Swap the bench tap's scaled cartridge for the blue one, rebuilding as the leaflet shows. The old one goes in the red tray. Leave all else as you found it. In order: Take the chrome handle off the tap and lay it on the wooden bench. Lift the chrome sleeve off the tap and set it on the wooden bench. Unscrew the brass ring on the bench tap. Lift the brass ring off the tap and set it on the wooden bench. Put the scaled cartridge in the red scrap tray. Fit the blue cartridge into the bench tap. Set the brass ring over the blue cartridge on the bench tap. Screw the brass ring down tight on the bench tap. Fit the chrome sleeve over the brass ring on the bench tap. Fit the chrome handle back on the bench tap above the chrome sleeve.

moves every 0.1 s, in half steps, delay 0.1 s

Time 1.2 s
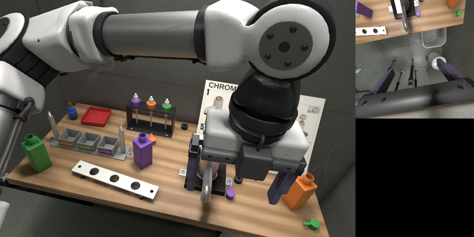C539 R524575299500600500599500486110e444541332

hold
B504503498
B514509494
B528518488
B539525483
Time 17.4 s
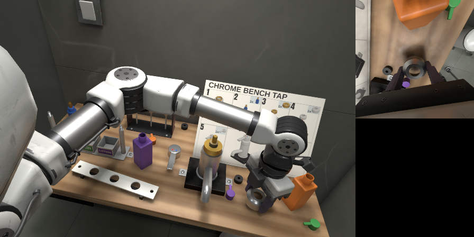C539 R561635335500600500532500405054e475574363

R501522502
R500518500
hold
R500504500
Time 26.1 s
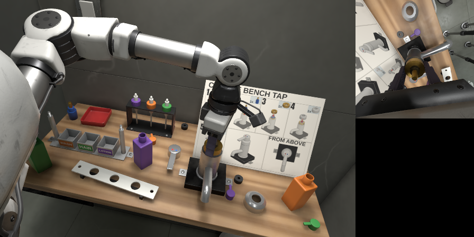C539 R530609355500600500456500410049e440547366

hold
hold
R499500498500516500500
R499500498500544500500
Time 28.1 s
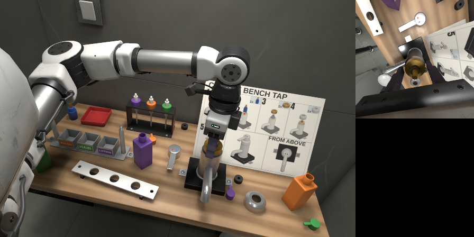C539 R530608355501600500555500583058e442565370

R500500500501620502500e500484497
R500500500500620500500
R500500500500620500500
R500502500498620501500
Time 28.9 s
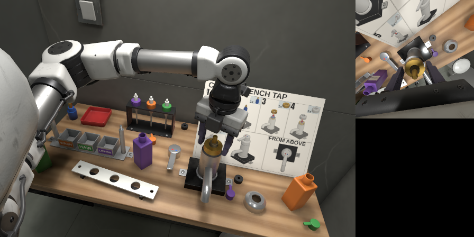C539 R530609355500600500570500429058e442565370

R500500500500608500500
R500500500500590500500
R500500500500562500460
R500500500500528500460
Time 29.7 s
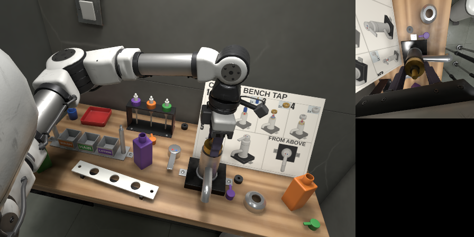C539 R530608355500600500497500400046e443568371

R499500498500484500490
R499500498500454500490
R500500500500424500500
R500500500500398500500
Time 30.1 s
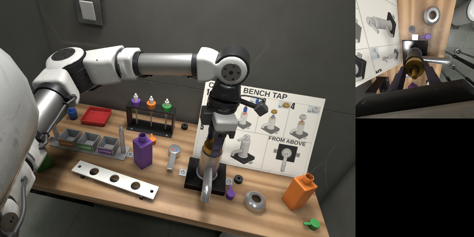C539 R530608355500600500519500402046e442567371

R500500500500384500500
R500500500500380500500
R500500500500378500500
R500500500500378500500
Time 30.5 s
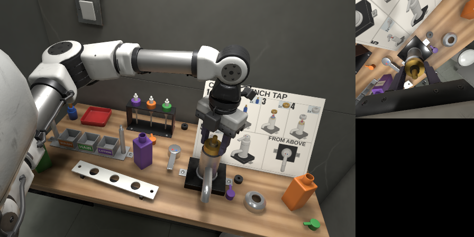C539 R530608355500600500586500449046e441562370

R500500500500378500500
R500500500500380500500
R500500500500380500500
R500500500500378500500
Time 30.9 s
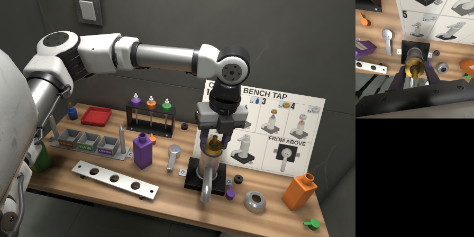C539 R530608355500600500593500536046e441556369

R500500500500378500500
R500500500500380500500
R500500500500380500500
R500500500500378500500e500492497
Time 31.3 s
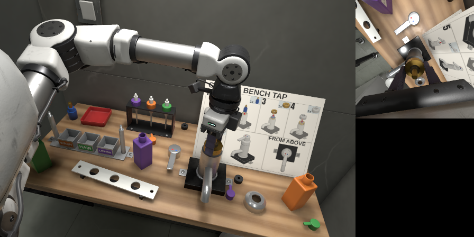C539 R530608355500600500530500595046e440549367

R500500500500378500500e500500500
R499500498500380500500e502496499
R499500498500380500500e500502500
R499500498500378500500e502498499
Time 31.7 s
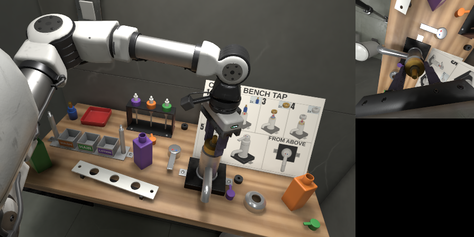C539 R530608355500600500445500583046e440550367

R499500498500378500500e501506502
R499500498500378500500e502498499
R499500498500380500500e500500500
R499500498500380500500e501502502
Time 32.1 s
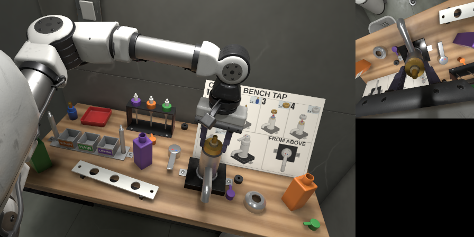C539 R530608355500600500400500508046e440549367

R500500500500378500500
R500500500500378500500
R500500500500390500500e503470488
R500500500500410500500
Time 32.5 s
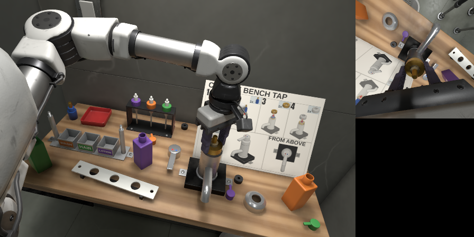C539 R530608355500600500431500428046e440545365

R500500500500438500500
R500500500500472500500
hold
R500500500500500500500
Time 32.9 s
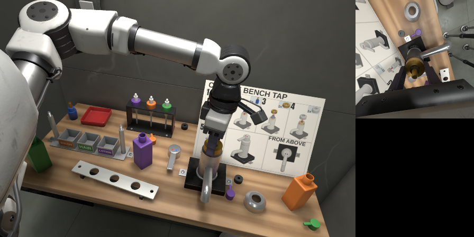C539 R530608355500600500462500408046e440542364

hold
R500500500500500500512
hold
hold
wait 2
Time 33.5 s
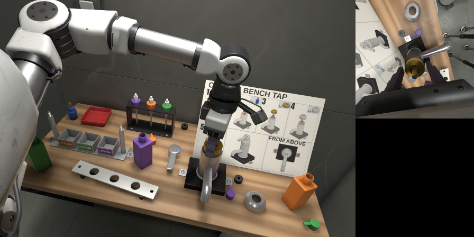C539 R530608355500600500462500408058e440542364

hold
R500500500500516500500
R500500500500544500500
R500500500500576500500
R500500500500600500500e501536514
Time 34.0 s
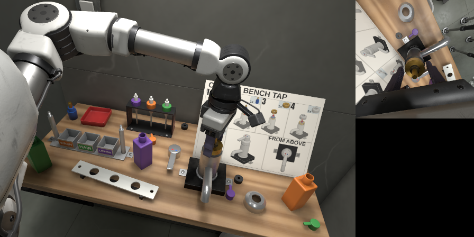C539 R530608355500600500435500424058e440545365

R500500500500614500500
R500500500500620500500
R500500500501622502500
R502500499500620500500
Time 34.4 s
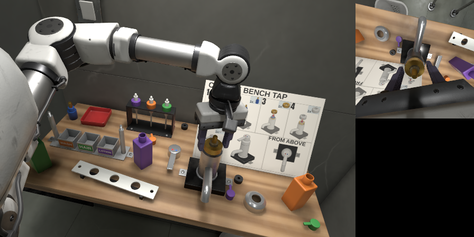C539 R530608355500600500400500500058e440552368

R500502500500620500500
R500500500500620500500e506534508
R499500498500620500500
R500500500500620500500
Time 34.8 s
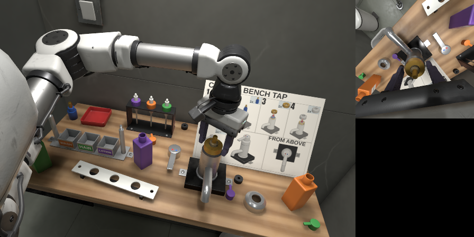C539 R530608355500600500437500578058e441559369

R498500501500620500500
R500500500500622500500
R500502500500622500500
R500502500500620500500
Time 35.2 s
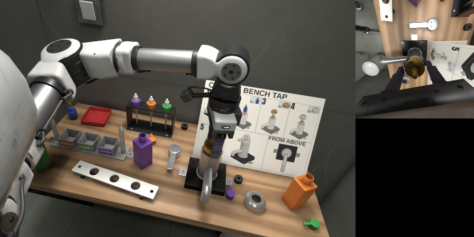C539 R530608355500600500522500598058e442564370

R502500499500620500500e502494499
R500498500501620502500
R500498500501620502500
R500502500498620501500e500500500
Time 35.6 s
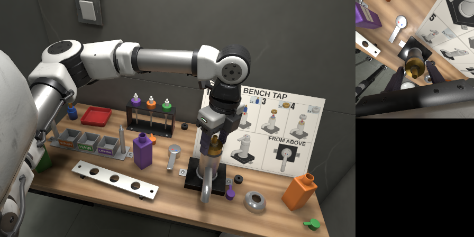C539 R530608355500600500589500545058e442564370

R500502500498622501500e499490498
R500498500500622500500
R500500500500620500500
R500502500500620500500e500500500
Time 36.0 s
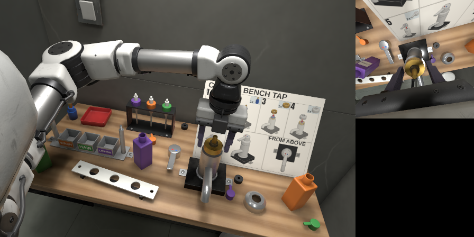C539 R530608355500600500591500458058e442565370

R500500500500620500500e496486498
R500498500500620500500
R500500500500610500500
R500502500500592500500
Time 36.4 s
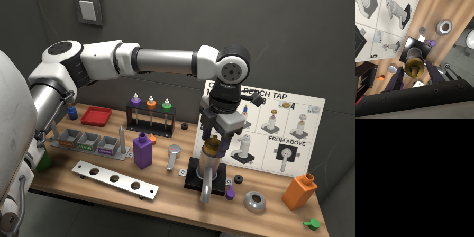C539 R530608355500600500527500404058e442565370

R500500500500562500460
R500500500500528500460
R500500500500506500460
R500500500501500502460
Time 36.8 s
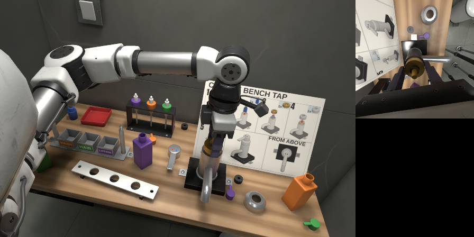C539 R530608355501600500499500400046e442566371

R499500498501500502490
R499500498500500500490
R499500498500484500490
R499500498500454500500
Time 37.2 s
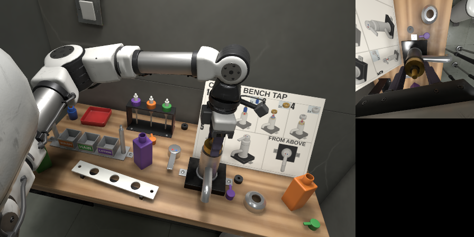C539 R530608355500600500503500400046e442566371

R500500500500424500500
R500498500500398500500
R500498500500382500500
R500498500500378500500
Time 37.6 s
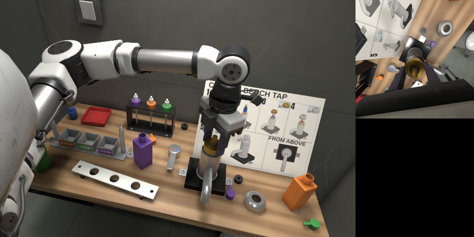C539 R530608355500600500567500426046e442562370

R500498500500380500500
R500496500500380500500
R500496500500378500500
R500496500500378500500
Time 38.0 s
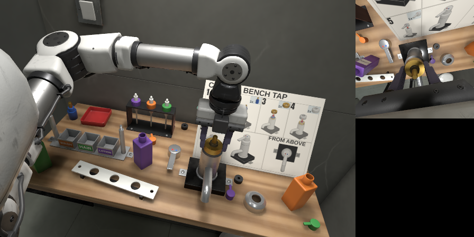C539 R530608355500600500600500506046e441557369

R500496500500380500500
R500494500502380499500
R500494500502378499500
R500494500500378500500e501482494
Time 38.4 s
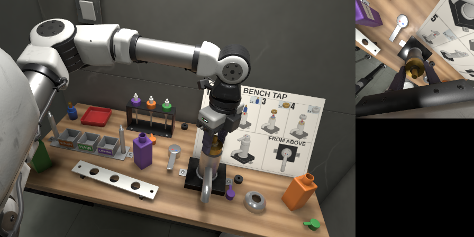C539 R530608355500600500558500581046e440550367

R500494500500378500500e500494497
R500494500502380499500e502496499
R500492500500380500500e503502500
R500492500500378500500e500490497
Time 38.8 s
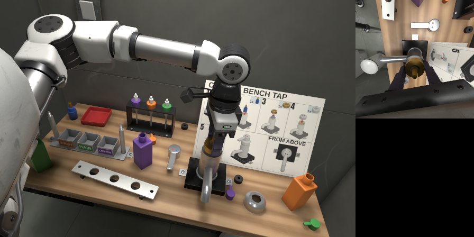C539 R530608355500600499473501596046e440550367

R499492498501378502500e502498499
R499492498501378502500e502498499
R499492498501380502500e502498499
R499490498501380502500e503498500
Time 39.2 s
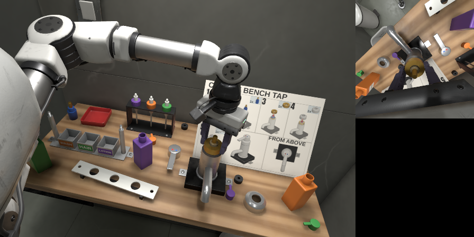C539 R530608355500600500408500539046e440550367

R500492500500378500500e502494499
R501500502500378500500e501504502
R500502500500380500500
R499500498500380500500e498478491
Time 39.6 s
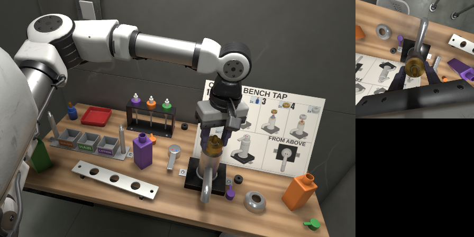C539 R530607355500600500412500452046e440549366

R499498498500390500500
R500498500500408500500
R501498502500438500500
R500498500500472500500
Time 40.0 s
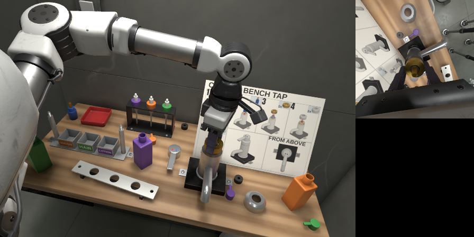C539 R530607355500600500461500408046e440543364

hold
hold
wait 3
R500502500
hold
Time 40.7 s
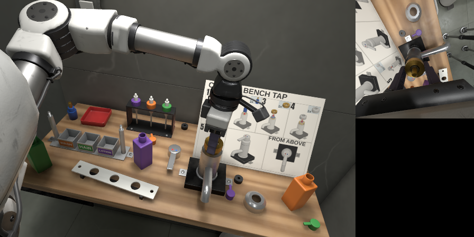C539 R530607355500600500463500407046e440543364

hold
hold
R500486500
R500472500
R500460500e498492497
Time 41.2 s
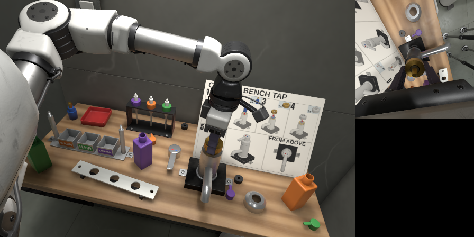C539 R530605355500600500463500407046e440542363

R500452500500502500500e500504503
R497448500500520500500e500516507
R495448496500544500500e499514506
R486462488500568500500e494512505
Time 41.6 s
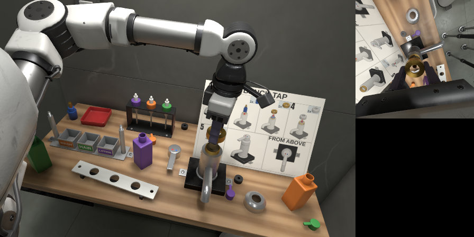C539 R530595355500600500454500411046e440543364

R474478479500586500500e483518508
R460508470500594500500e474532512
R452532463500596500500e461532512
R447546460500596503500e458536511
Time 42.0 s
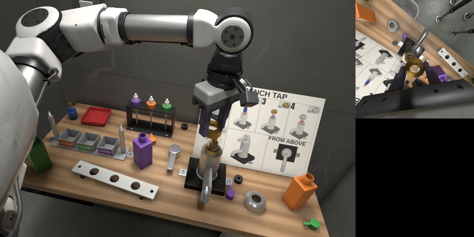C539 R523593350501600500410500456046e434549366

R447550460500596503500
R451554462500596500500
R458558467500594500500
R466564471498594501500
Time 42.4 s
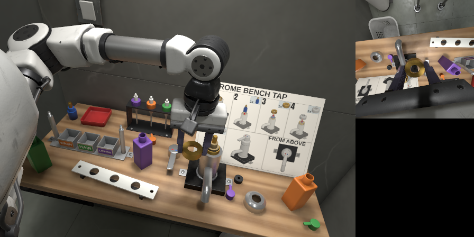C539 R512604341500600501403500526046e426560369

R473568478498596501500
R481572484500596500500e488566507
R484576489500596500500e491570504
R492580493500594500500e494560502
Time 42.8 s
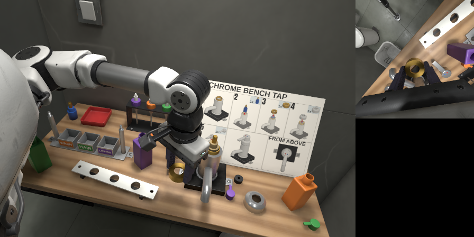C539 R507619337500600500443500582046e423574370

R498578497500586500500
R500560500500558500500
R500538500500526500500
R500518500500508500500
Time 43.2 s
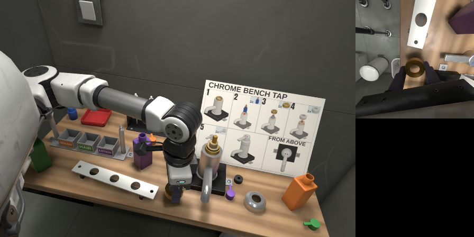C539 R506634336500600500492500600046e422581370

hold
hold
hold
R498508501
R498518501
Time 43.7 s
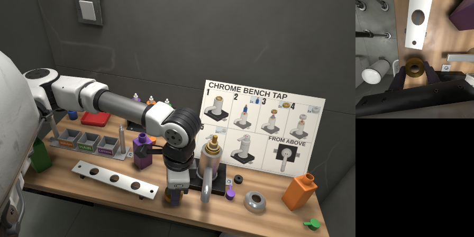C539 R506635336500600500494500600046e422582370

R500522500
R500520500
hold
hold
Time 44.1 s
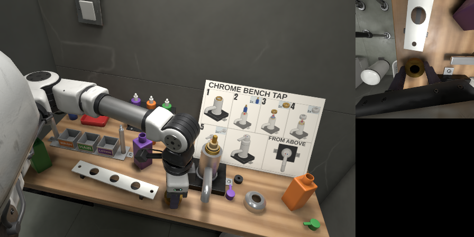C539 R506639336500600500494500600046e422584370

R501502502500500500515
R501500502
R500498500
R500496500
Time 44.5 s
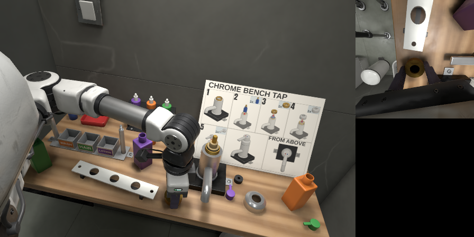C539 R506639336500600500494500600057e422584370

R500484500500504500500
R500468500500510500500
R500440500500520500500e506474501
R501414502500528500500
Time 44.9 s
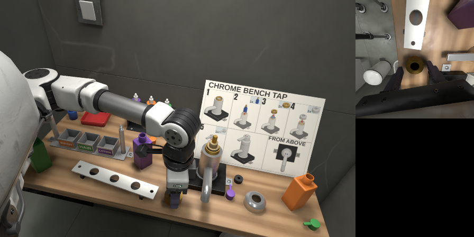C539 R506632337500600500501500600061e422580370

R505398504500532500500
R512394509500536500477e512420496
R524398519500538500500e520412493
R539404528500538500500e527412490
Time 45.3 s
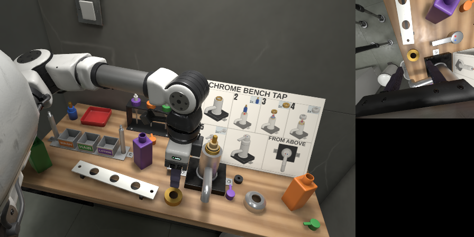C539 R509610339500600500527500596058e425565370

R553416540500538500500e538434491
R563428548500538500500
R567444552500540500500e558466494
R567464552500540500500e556464491
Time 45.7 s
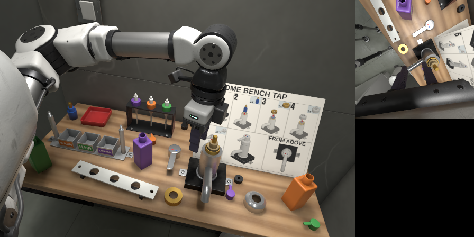C539 R522594348500600500554500584038e435554368

R551502542500540500500e545490496
R534538529502538499500e529522506
R516560515502526499500
R506560505502514499500
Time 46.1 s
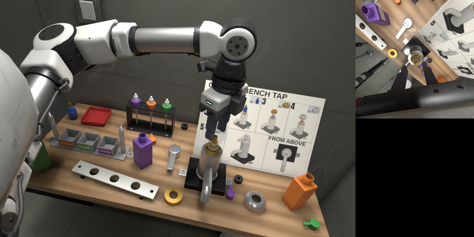C539 R530599355500600500573500568038e442556369

R500544500
R500528500500502500462
R500514500
hold
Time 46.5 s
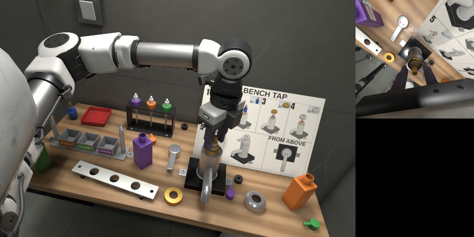C539 R530606355500600500575500566038e442559369

hold
hold
hold
hold
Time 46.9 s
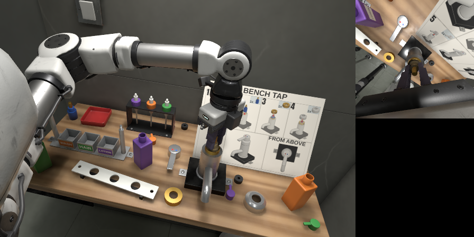C539 R530606355500600500575500566020e442559369

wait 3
R500488500
R500478500
R500466500
R500460500
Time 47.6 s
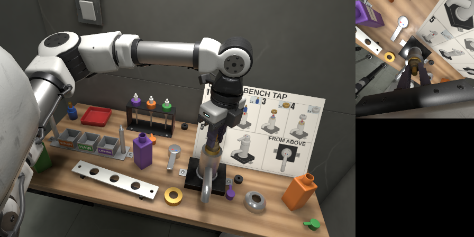C539 R530603355500600500575500566020e442558369

R500452500
R497450500
R491442504500502500500
R481444512500506500500
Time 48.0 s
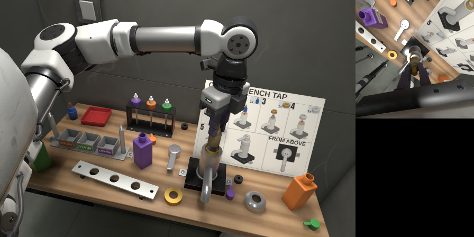C539 R529592355500600500576500565020e442553368

R456452528500512500500
R430466543500518500500e432484493
R414486552500522500500e414486489
R409502556500524500500e413502490
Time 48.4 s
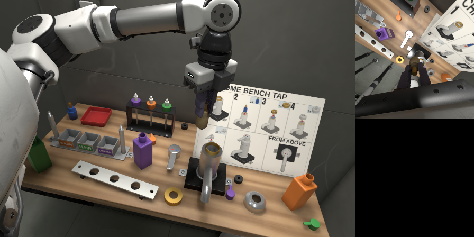C539 R516585363501600500583499556020e428549366

R408510557500526503500e414516492
R407512560500526503500e413500480
R408512557500526500500e416500475
R408510557500526500500e422510476
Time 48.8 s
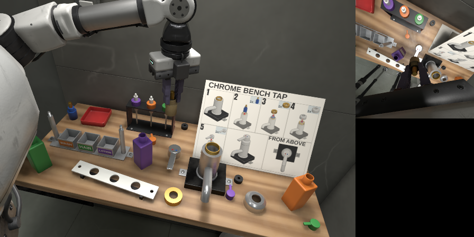C539 R497587376500600500592500539020e410551362

R408510557500526500500e426502471
R406512558501524502500e432498469
R406510558501524502500e437506470
R408512557500526500500e445498466
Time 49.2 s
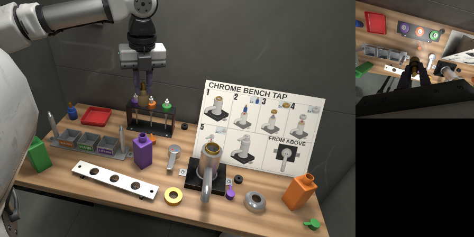C539 R477589388500600500598500521020e395552356

R408512557500526500500e450498467
R408510557501526502500e456512475
R408514557501526502500e462516479
R409518556500524500500e465500474
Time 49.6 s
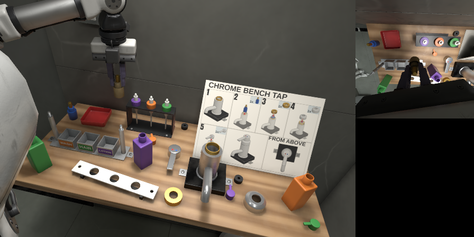C539 R457592401500600500600500502020e385554350

R412530553500524500500e469502476
R417544550501522502500e474520485
R432568543501520502500e477538492
R450584533500516500500
